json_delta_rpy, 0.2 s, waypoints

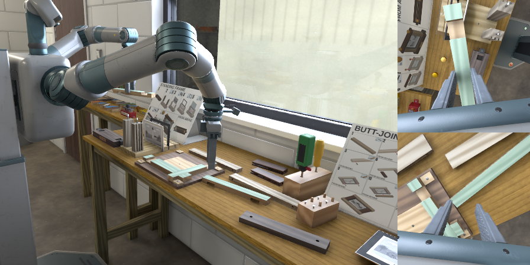R 472 -494 88, 1 1 -100, -62 -78 -1, 54. L 499 125 273, 0 1 -100, -93 -37 0, 32. Base. Camera -312 -1273 529, 65 71 -28, 74 -67 4

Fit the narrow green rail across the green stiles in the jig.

{"right": {"position": {"x": 12.6, "y": -47.4, "z": 5.4}, "rotation": {"roll": -0.5, "pitch": 0.5, "yaw": -20.0}}, "left": {"position": {"x": -11.0, "y": -71.3, "z": -2.8}, "rotation": {"roll": -0.4, "pitch": 0.2, "yaw": 14.5}, "grip": 0.00}, "base": {"forward": 0.0, "left": 0.2, "turn_left": 0.0}}
